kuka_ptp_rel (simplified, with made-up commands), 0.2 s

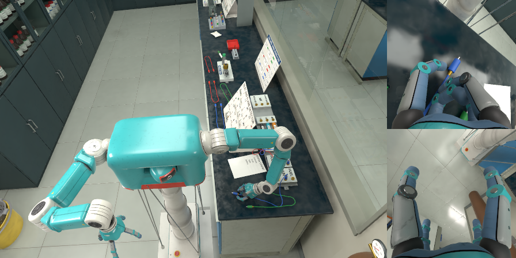R joints 86 40 -46 103 99 -115 -8, 401 -120 1290, 0 0 -100, 0 100 0, 126, tips 0 -73 123, 72 0 123, 0 72 123, -72 0 123. L joints -18 84 -54 103 131 -42 37, 40 396 866, -20 -69 -70, -20 -67 72, 0, tips 0 -17 96, 20 0 123, 0 17 69, -20 0 123. Torso joints 616. Base. Camera 731 227 2226, -67 -5 -74, 3 100 -8

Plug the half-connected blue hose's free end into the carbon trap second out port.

R: PTP_REL {A1 0.02, A2 -0.04, A3 -0.02, A4 -0.06, A5 -0.02, A6 0.00, A7 -0.02}
L: PTP_REL {A1 0.34, A2 -0.91, A3 -0.20, A4 -0.99, A5 -0.38, A6 -0.28, A7 -0.01}
